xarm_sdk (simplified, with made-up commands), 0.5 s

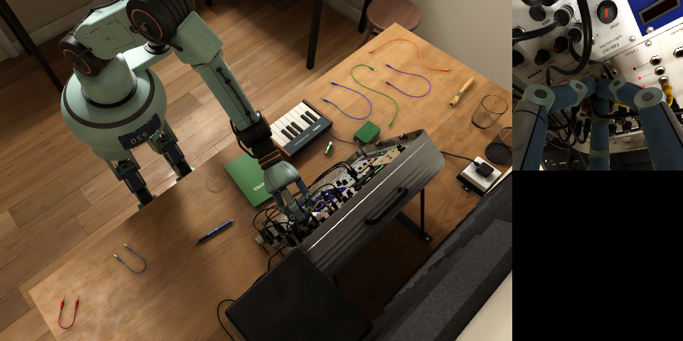R 659 131 207, 89 -16 -42, 44 47 76, 2, tips 0 -10 146, 4 3 144, -8 8 146. Base. Camera 880 -187 1099, -39 31 -87, 66 75 -3
arm.set_servo_cartesian([658.5, 130.7, 206.7, 118.9, 29.3, 95.2])
arm.set_gripper_position(9)
arm.move_thumb(0.0, -10.1, 145.7)
arm.move_index(4.4, 3.2, 144.2)
arm.move_middle(-7.6, 7.6, 146.1)
base.move(0.0, 0.0, 0.0)

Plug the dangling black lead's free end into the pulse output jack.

arm.set_servo_cartesian([671.7, 132.0, 196.4, 119.1, 29.3, 95.5])
arm.set_gripper_position(49)
arm.move_thumb(0.0, 6.4, 136.3)
arm.move_index(-13.2, -7.6, 131.1)
arm.move_middle(12.9, -7.5, 131.3)
base.move(0.1, 0.0, 0.0)
